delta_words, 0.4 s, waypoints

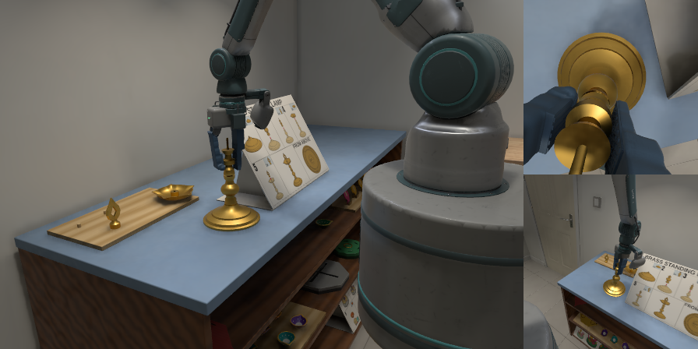R -77 290 1024, -1 100 0, 90 1 44, 31. Base. Camera 439, -1 30 95, 100 3 0

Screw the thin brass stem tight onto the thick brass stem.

R right 1 near 13 cw 41 close 3 B500500500
